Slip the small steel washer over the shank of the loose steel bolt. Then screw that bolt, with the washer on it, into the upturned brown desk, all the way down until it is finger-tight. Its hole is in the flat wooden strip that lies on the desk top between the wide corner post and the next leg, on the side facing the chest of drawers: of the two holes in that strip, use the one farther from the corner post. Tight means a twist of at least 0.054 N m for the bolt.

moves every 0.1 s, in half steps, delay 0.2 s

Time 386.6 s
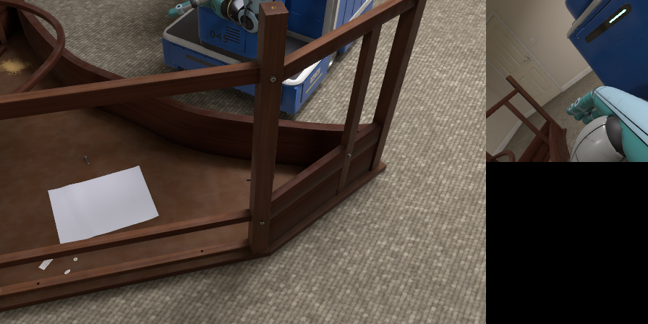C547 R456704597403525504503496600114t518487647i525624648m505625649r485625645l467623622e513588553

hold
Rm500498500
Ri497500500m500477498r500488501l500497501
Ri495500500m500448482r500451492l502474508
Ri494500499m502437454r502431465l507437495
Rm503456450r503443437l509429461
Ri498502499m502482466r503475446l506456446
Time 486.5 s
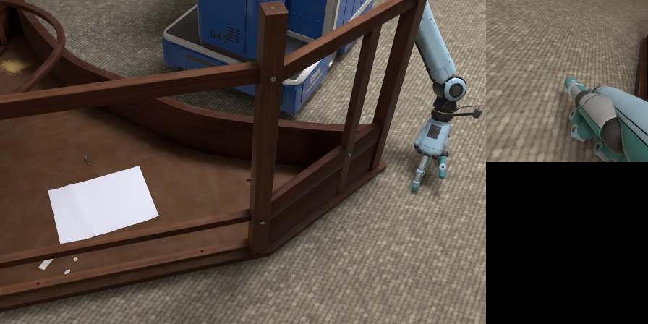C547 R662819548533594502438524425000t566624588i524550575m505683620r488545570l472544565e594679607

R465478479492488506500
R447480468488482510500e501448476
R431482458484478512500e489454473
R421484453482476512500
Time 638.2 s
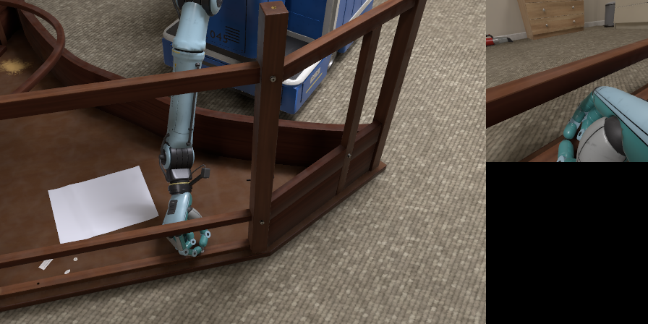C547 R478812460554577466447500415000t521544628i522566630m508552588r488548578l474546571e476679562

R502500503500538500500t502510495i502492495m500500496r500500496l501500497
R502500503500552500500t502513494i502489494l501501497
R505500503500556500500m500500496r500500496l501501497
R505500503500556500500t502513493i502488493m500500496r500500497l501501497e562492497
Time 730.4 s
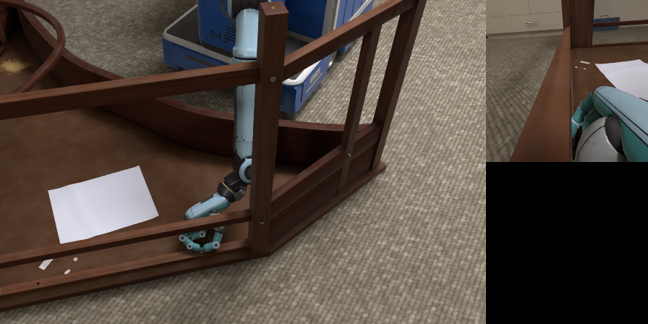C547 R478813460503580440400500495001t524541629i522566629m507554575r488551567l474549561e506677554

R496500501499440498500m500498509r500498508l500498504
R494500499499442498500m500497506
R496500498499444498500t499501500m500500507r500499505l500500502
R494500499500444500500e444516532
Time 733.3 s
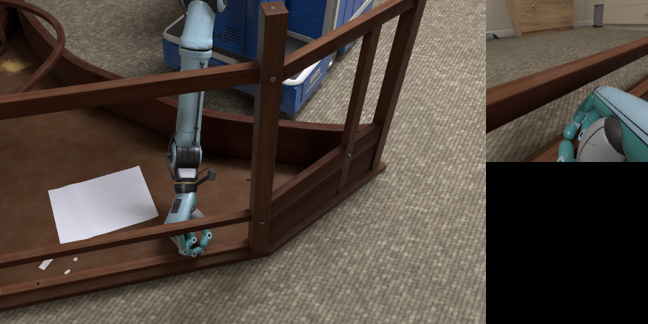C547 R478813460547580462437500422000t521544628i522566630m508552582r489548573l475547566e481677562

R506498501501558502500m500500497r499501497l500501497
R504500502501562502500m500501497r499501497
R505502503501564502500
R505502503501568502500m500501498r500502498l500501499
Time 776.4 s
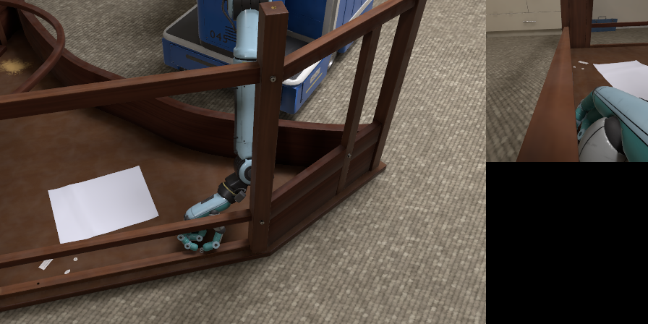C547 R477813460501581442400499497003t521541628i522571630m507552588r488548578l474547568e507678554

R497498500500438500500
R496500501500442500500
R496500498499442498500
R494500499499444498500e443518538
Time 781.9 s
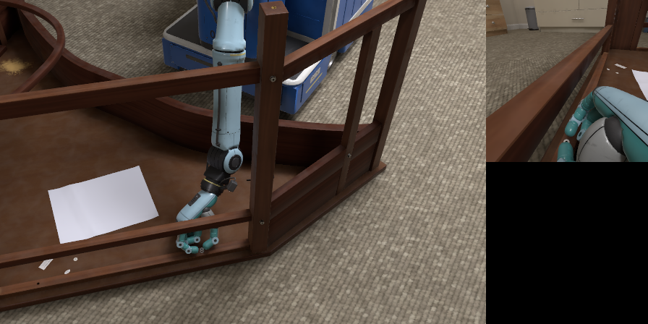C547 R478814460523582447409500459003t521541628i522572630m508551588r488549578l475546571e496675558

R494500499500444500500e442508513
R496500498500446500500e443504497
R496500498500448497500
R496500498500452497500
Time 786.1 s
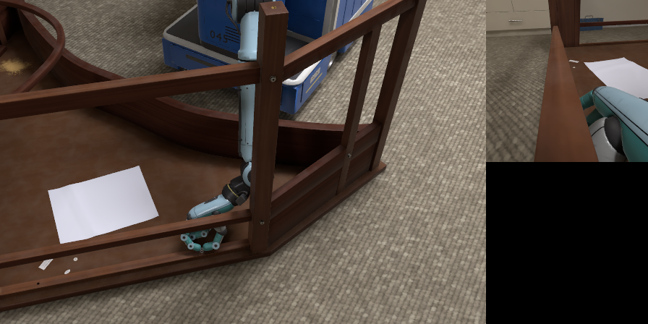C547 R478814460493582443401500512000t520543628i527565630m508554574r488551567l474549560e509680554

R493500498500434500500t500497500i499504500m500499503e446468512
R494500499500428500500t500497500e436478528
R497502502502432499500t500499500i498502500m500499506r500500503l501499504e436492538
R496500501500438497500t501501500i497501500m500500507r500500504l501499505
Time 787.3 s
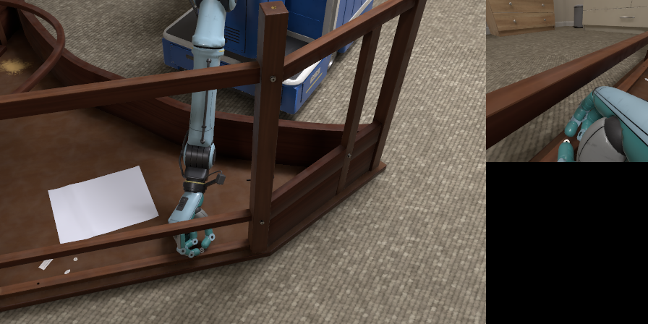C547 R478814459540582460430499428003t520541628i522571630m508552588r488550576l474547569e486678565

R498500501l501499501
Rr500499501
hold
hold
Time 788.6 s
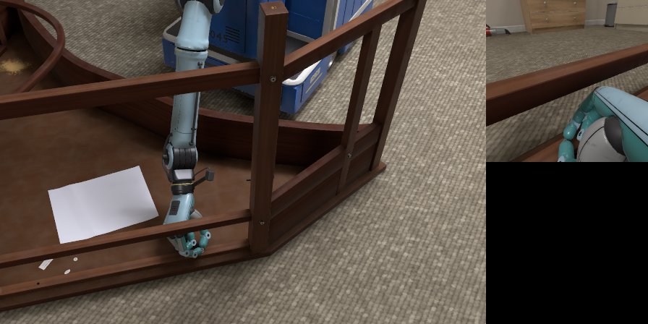C547 R478813460549582470447500415000t520543628i522566631m508552588r488548579l475546571e477677561

R500500500500504500500m500500496r500500496l501501497
R502498499500518500500t502513494i501487492m500500496r500500497l501501497
R503498500500536500500i498487492m500500496r500500497l501501497
R503498500500548500500t502513494m500500496r500500497l500501497
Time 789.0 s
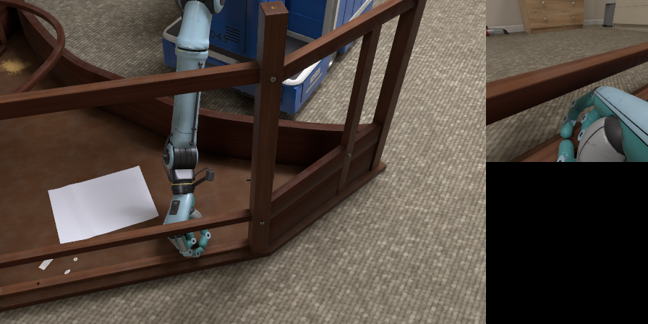C547 R478814460549582469446500416000t521544628i528565630m508552583r488548574l475547567e478677561

R504500502500552500500m500500496r500501497l500500497e556496506
R504502505501552502500t504514492m500500496r500501497l500500497
R505502503501556502500
R505502503501558502500m500501498r499501498l500501498
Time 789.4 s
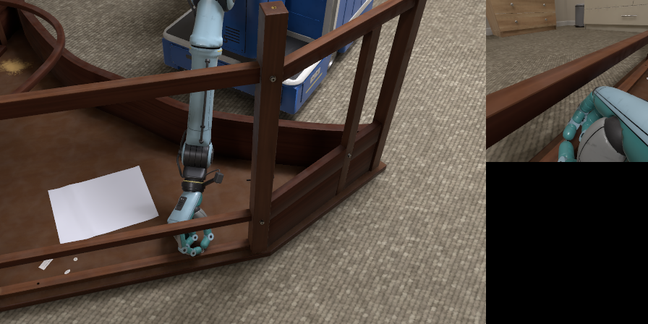C547 R478813460539581457426501433000t520543629i522565630m508552578r489548570l475548563e485676563

R505502503501562502500
R505502503501566502500
R506502501501570502500t503515491m500501499r500502499l500501500
R506502501501572502500
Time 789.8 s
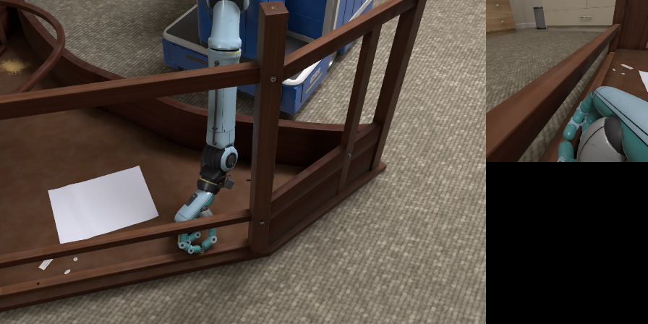C547 R478813460523581447408501461000t520543629i522565630m508553575r488549568l474549561e494674559

R506500501501570502500
R507502502503560500500
R506502501503540500500i502489493
hold
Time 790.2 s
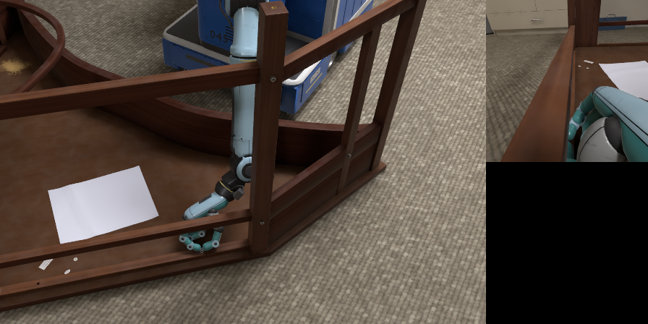C547 R478813460500581442400500501000t521543629i522565630m508554575r488551567l474549561e505676554

hold
hold
R500500500
hold
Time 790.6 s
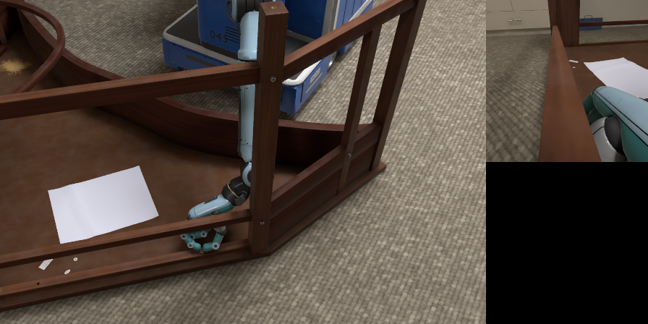C547 R478813460492582443401500513000t521543629i522565630m508554575r488551567l474549561e509680554

hold
Rt502513493i502490494
R500502500500498500500t501506498i501496498
Rt500499500i500501500
R498500501500494500500
R496500498500474500500t500498500
R493498498500450500500t500498500i500501500
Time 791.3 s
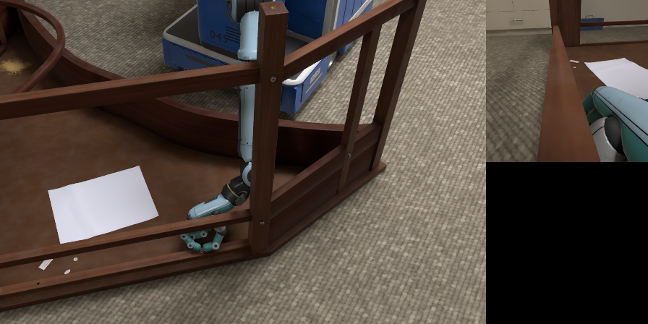C547 R478814460493582443401500512000t521543628i522566630m508554575r488551567l474549561e509679554

R493500498500432500500t500496500i499505500m500499505r500499502l500499502e441470516
R496500501499430498500t500498500m500498508r500496504l501498506e435480531
R497500500499434498500t500500499m500498509r500498507l500499505
R497500500499438498500m500498505r500499505l500499503
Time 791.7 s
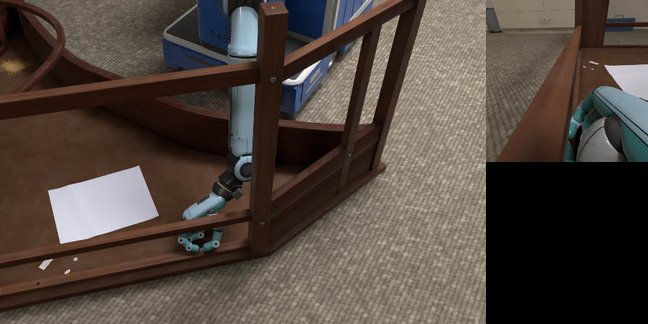C547 R478814460508582443401499485003t521540629i522569630m508553577r488550568l474549562e504675554

R496500498500440500500t500501500m500499504r500500503l500500502
R494500499500442500500m500500503r500500502
R494498499499444498500r500500502l501500502e443516535
R494498499500446497500m500501502r500500503l501500502e444508514
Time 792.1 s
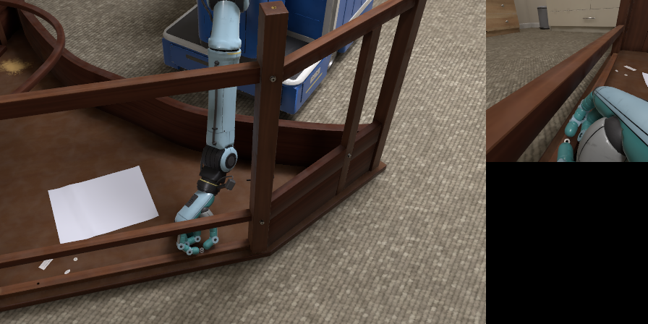C547 R478814460528582450413499451003t521540628i521571630m508550585r488548574l474547567e494675560

R494498499500448497500l500500502e442496488
R496500498502450499500m499501502r500500502l500500502e442494475
R497500500499452498500
R497500500499464498500l501499501
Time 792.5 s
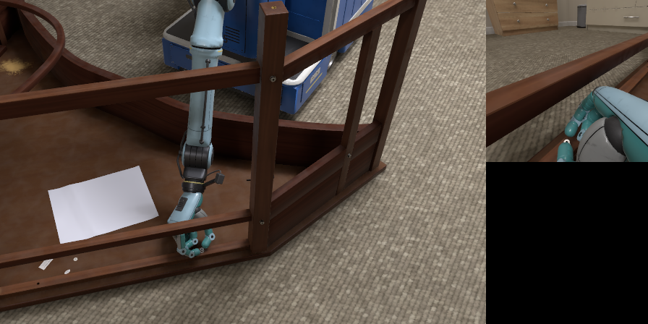C547 R478814460542582461432500427003t521540628i521571630m508551587r488548578l474547570e485677563

R498498501
R498498501502492499500
R500498500
hold
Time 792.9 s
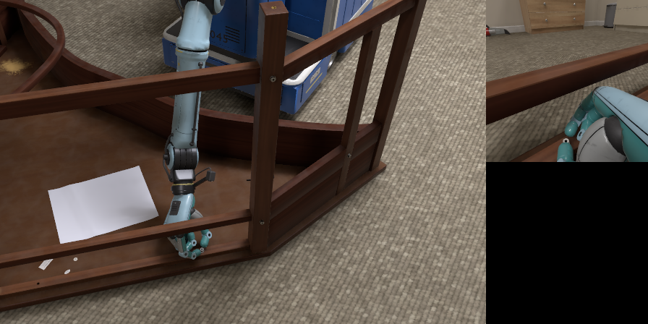C547 R478814460548582470447500415003t521540628i521571630m507552588r488548578l475547571e478677560

hold
Rt500503500i501496500
R498500501t500505500i501494500
R498500501500502500500
Rt500504500i501494500
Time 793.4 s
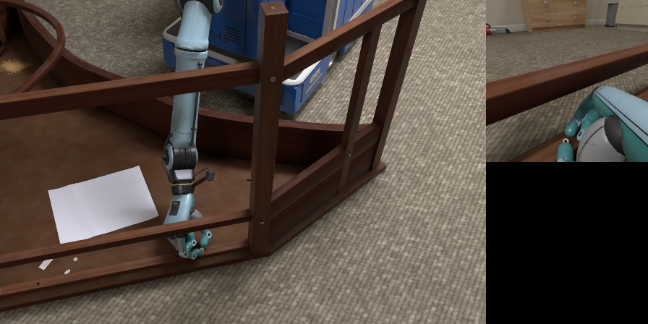C547 R478814460549582470448500415002t521541628i521571630m507552588r488548578l475546571e477676560

Rt500500499i500498499
R500500500500502500500t501504496i501495496m500500498r500500498l500500499
Rt501509494i501491493m501500496r500500496l500500497
R500500500500504500500t502512493i502489493l501500497
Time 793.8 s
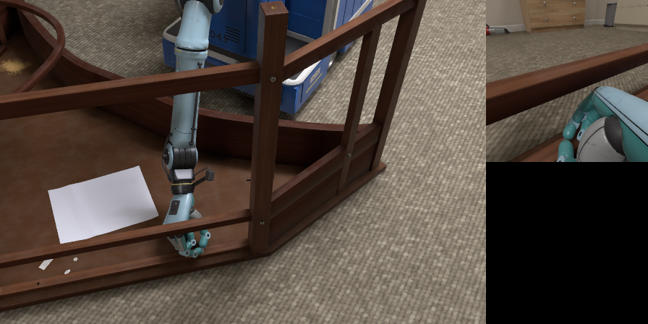C547 R478814460549582470447500415000t521544629i522566631m507552588r488548578l475546571e477676560

R501500502500518500500m500500496r500500496l501501497
R501500502500536500500t501509496i502491496m500500496r500500497l501501497
R502498503499548498500t501507497i501494497m500500496r500500497l501501497
R504498502499554498500t501508497i501493496m500500496r500501497l500501497e555494505
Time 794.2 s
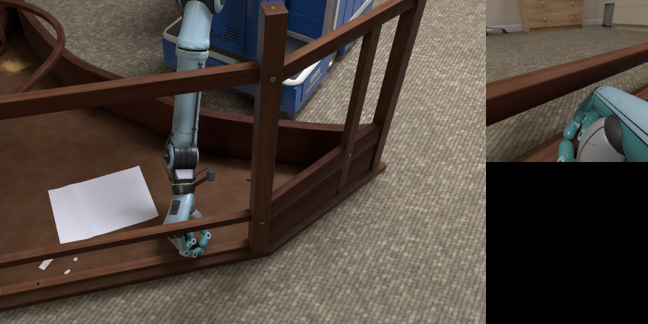C547 R478814460548582468444500417000t521544628i522566630m508552584r489548574l475547567e478676560

R505500503500554500500t502509495i501491494m500500496r500501497l500500497e557490491
R505500503500558503500t502511495i502490494m500500496r499501497l500500497e560486475
R505500503500560503500t502512494i502489493m500500497r499501497l500501498
R504500502501564502500t502513493i502488493m500501498
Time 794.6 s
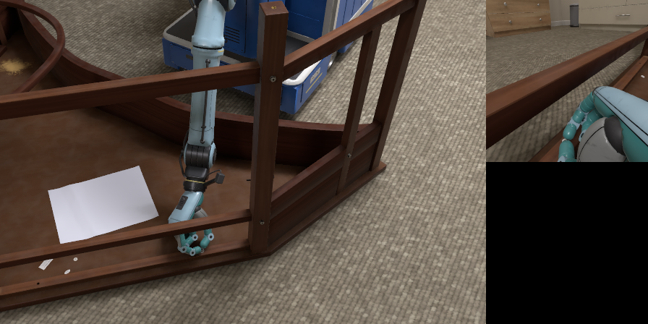C547 R478814460538581456423501436000t520544628i522565630m508552579r489548570l475548563e487675562

R506500501501568502500m500501498r500502498l500501499
R506500501501572502500m500501499l500501499
R506500501501572502500r500502499
R507500499500570500500
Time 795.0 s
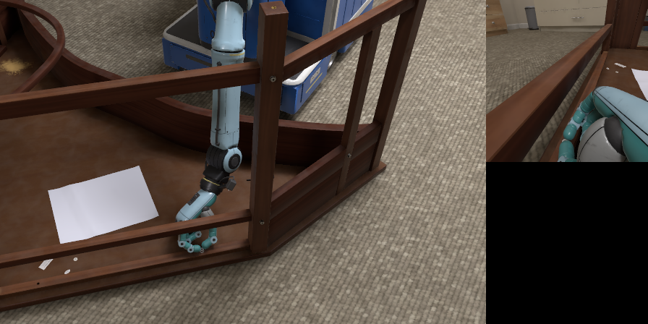C547 R478814460519581445405501467000t520543628i522565630m508553575r488550567l474549561e497674556

R506500501500556500500
R504500499500534500500
hold
R500500500
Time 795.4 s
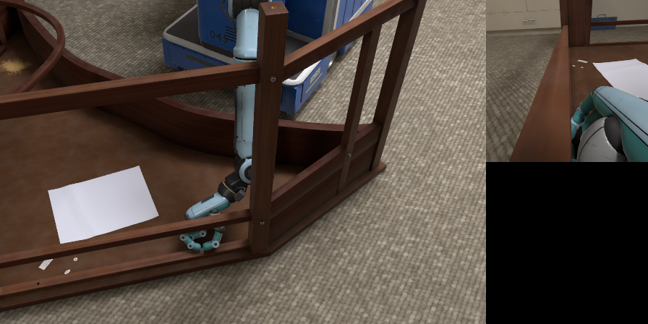C547 R478814461497581442400501506000t520543628i522565630m508553575r488551566l474550560e508678554

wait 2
Rt502509496i502493496
Rt501503499i501497499
Rt500499500i499500500
R499500498500496500500i499501500
R496500498500474500500t500498500
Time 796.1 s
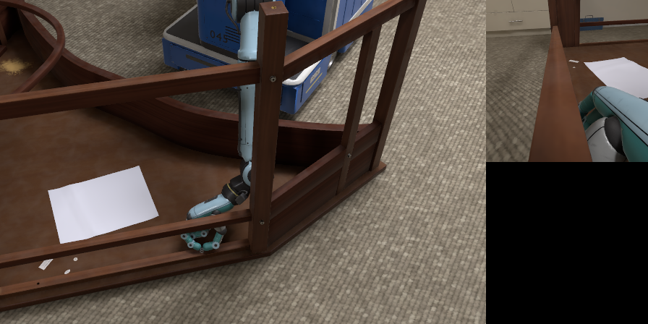C547 R478814461493581442401500513000t521543628i523565630m508553575r488551566l474550560e509679554

R495500497500448500500i500502500e460470504
R493500498500430500500t500496500i499506500m500499505r500498504l500498504e441470516
R494500499500428500500t500498500m500498508e434480530
R496500501500434500500m500498509r500496505l501497504
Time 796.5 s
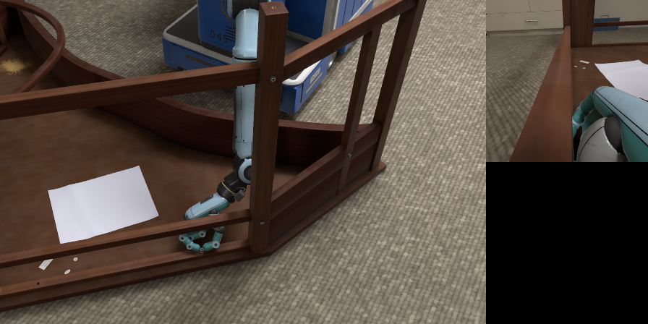C547 R478814460503581442400500495001t520541628i522567630m508553575r488551567l474550561e506677554

R496500501502438499500t500501499i500501499m500500503r500499507l501499505
R497500500500440497500m500500503
R494500499500440497500t500501500m500500503r500501504l501500504
R494500499499442498500r500500503l500500502e441516532
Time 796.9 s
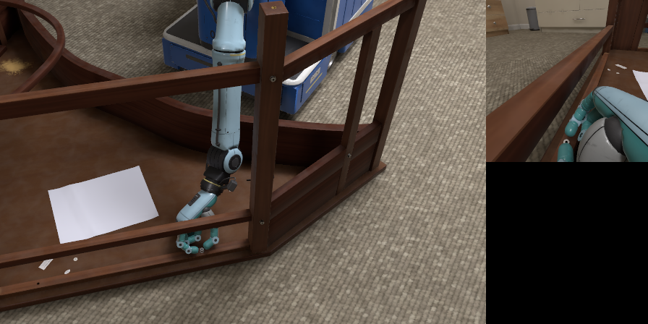C547 R478814460524582448409500458004t520540628i521572630m508551583r488548575l474547567e496675558

R494500499499446498500m500500503l500500502e442510513
R496500498499446498500i500499500m499501502
R496500498500448500500
R496500498502452499500
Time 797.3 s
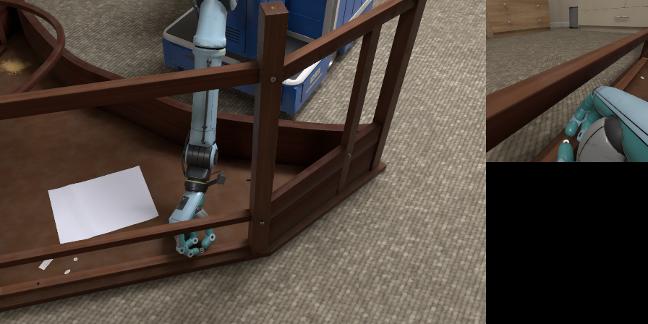C547 R478814460540582458428500431003t520540628i521572630m508551587r488548578l474547570e486677563

R497498500502468499500
hold
R500498503499494498500
R498500501
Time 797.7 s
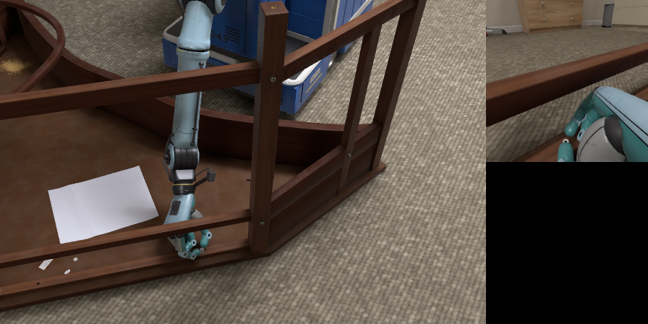C547 R478814460549582469446500416003t520540628i521571630m507551588r488548579l474547571e478677561

hold
hold
hold
Rt500504500i500496500
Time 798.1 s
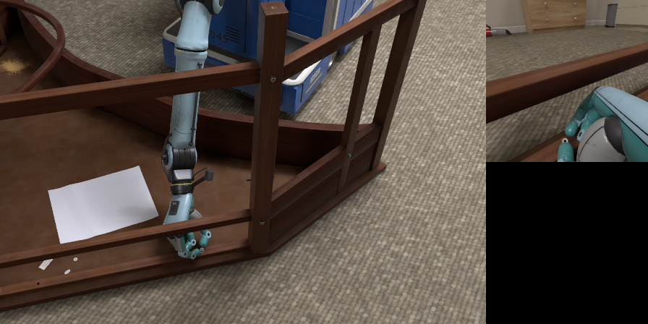C547 R478814460549581470448500415003t520540628i521571630m507551588r488548579l474547571e477677561

R502500499500502500500t500505500i500495500
Ri500495500
Rt500499500i501495500
R500498500500502500500i501495500
Rt500500499i500499499
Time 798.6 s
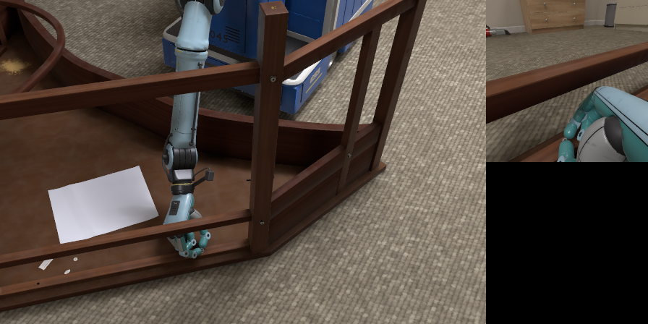C547 R478814460549581469447500415000t520544628i522567630m507551588r488548579l474547571e477678561

R501500502500504500500t501505498i500497497m500500499r500500499l501500499
R501500502500518500500t501505498i501496497m500500497r500500497l501500497
R501500502500536500500t501506498i501494497m500500496r500500496
R502500503500548500500m500500496l500500497
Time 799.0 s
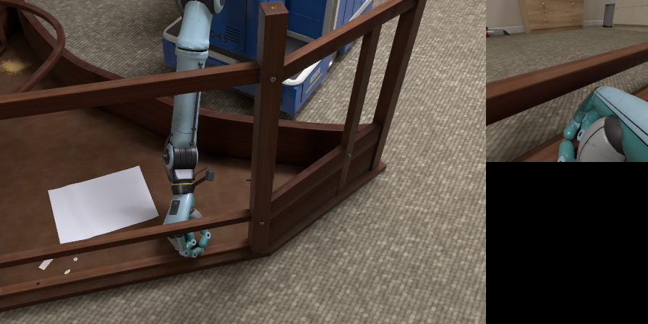C547 R478814460549581468446500416000t520544628i522566630m507552587r488548578l475547570e478677561

R504500502500552500500t501507497i501493496m500500496r500500497l500501497e554496510
R505500503500552500500t501508496m500500497r500501497
R505500503501554502500t501509496m500501497r500501497l500501498
R504500502501556502500i502492495m500501497r500501497l500501498
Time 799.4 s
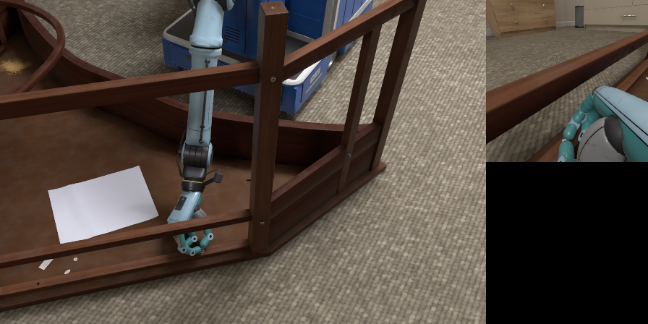C547 R478814460539581457426500433000t520543628i522565630m507552582r488548574l475548566e485677564

R506500501501560502500t502510495i502491495
R506500501501564502500m500500498r499501498l500500498
R506500501501570502500
R507500499501572502500t502512494i501490494m500500498r500501498l500500499
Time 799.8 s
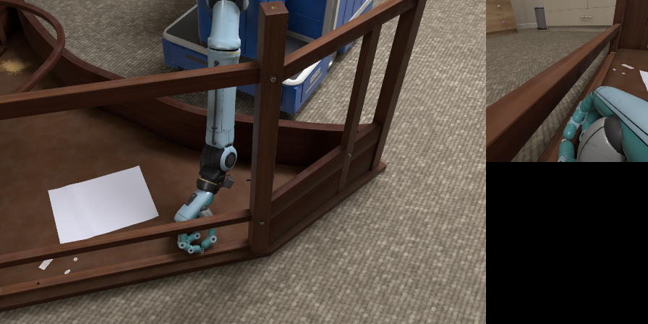C547 R478814460524581446408500460000t520544628i523565630m507553579r489549570l474549564e494675560

R507500499501572502500
R507500499503562500500t502514493i502489493m500501498r500501498l500501499
R506500501503542500500
hold
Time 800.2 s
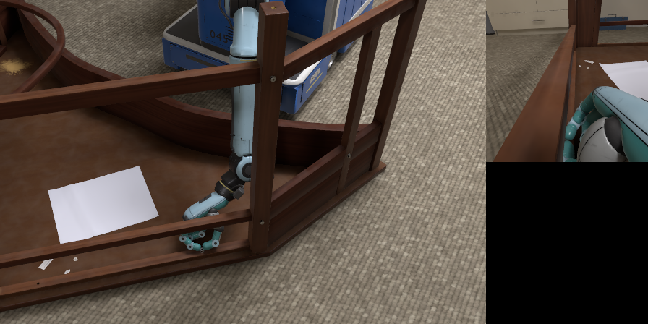C547 R478814460500581441400500500000t520543628i522565630m507553576r488550568l474549562e505676554

hold
hold
hold
R500500500t502509496i502493496l500500499
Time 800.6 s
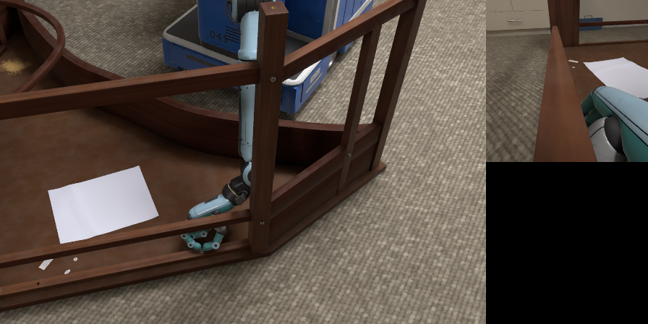C547 R478814461492582443401500513000t520544628i522565630m507554575r488551568l474549562e509680554

R500500500500498500500t500502499i500498499l500500499
Rt500499500i500501500l500500501
R499500498500494500500l500500501
R496500498500474500500t500498500i500501500
R492500496500450500500t500497500i499504500m500500502r500499502l501499502
R493498498500432500500t500497500i499505500m500498505l501498503e441470519
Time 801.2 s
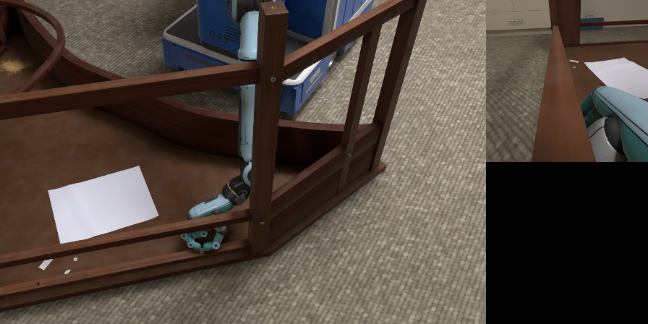C547 R478814461493582443401500512000t520543628i522566630m507554575r488551567l473549562e509679554

R494500499499428498500t500499500m500498509r500498507l501499503
R497500502499434498500m500500505r500500505l501498504
R496500501499438498500m500501505r500499503l501498504
R496500501499442498500m500500503r500500502l501498504
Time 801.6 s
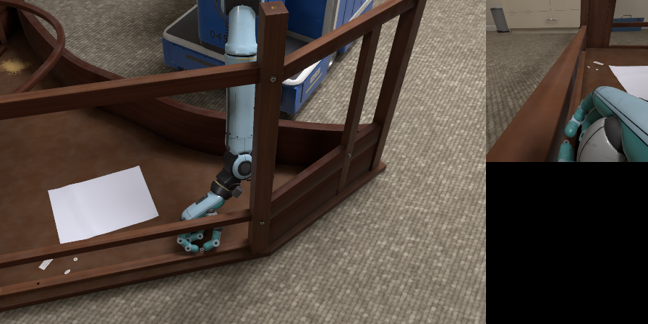C547 R478814460511582444402500480003t520540628i521571630m507552581r488549571l474548564e501675556

R493500498499442498500m500500503r500500502l500500502
R494500499500444500500m500500503r500500502l500500502e445518537
R493500498500446500500t501500500r500500502e446508512
R496500498502450499500m500500502r500500502l501501502e443496484
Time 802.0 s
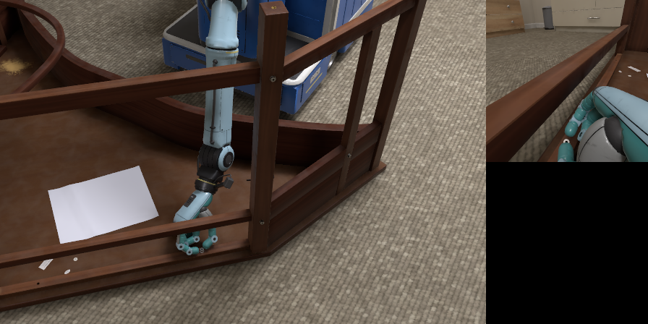C547 R478814460530582451415500447003t520541628i521571630m508552586r488549575l475546569e492677563

R496500498500450497500r500499502e442492472
R498500497500452497500
R497498500500462497500
hold
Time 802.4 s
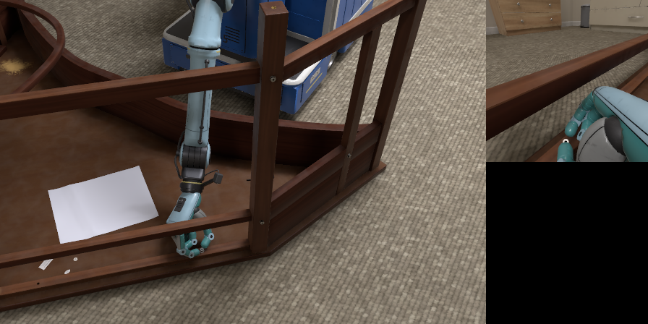C547 R478814460543582462434500425003t521540628i521571630m508552588r488548578l475547571e483677563

hold
R500500500500498500500
hold
hold
